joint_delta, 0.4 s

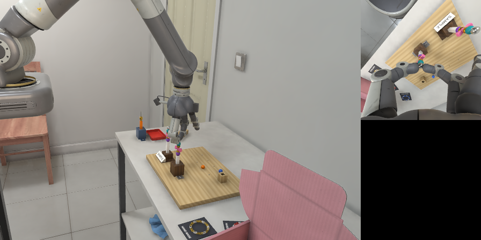R joints 21 41 9 106 -21 39 -59, 575 -125 161, 0 0 -100, 72 69 0, 7, tips 0 -16 158, 30 124 157, 0 14 160, -30 125 157. Torso joints 851. Base. Camera 148 -997 602, 41 84 -35, 90 -42 5

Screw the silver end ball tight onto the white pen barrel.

R500500500500500500500493t500504497i500493506m500491496r500493506 B500500500
